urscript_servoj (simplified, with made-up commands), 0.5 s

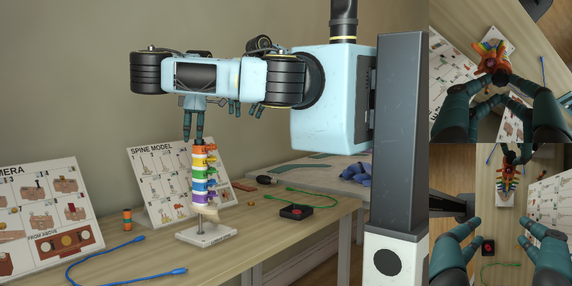R joints 86 48 -65 111 -75 94 -115, 424 -105 371, -1 34 -94, 100 2 0, 61, tips 19 -39 131, 19 38 131, -19 38 131, -19 -39 131. L joints 95 31 -85 102 -89 98 -158, 461 91 303, 6 6 -100, -67 74 0, 21, tips 19 18 130, 19 -18 131, -19 -5 127, -19 5 127. Torso joints 718. Base. Camera -386 934 466, 66 -73 -15, -74 -67 -1
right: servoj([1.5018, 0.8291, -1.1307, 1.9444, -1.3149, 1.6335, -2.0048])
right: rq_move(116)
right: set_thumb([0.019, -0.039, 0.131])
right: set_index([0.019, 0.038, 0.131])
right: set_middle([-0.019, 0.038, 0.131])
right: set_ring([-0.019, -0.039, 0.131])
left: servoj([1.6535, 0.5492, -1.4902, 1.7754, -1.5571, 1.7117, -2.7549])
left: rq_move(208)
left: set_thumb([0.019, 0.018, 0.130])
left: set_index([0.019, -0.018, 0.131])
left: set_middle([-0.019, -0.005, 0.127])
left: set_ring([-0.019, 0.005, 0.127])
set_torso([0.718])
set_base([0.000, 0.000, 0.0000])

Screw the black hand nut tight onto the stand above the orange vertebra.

right: servoj([1.5022, 0.8271, -1.1314, 1.9433, -1.3156, 1.6335, -2.0041])
right: rq_move(115)
right: set_index([0.019, 0.039, 0.131])
right: set_ring([-0.019, -0.038, 0.131])
left: servoj([1.6478, 0.5573, -1.4829, 1.7801, -1.5680, 1.6948, -2.9525])
left: rq_move(242)
left: set_thumb([0.019, -0.008, 0.116])
left: set_index([0.021, 0.022, 0.103])
left: set_middle([-0.019, 0.023, 0.106])
left: set_ring([-0.019, -0.023, 0.107])
set_base([0.000, 0.000, 0.0001])
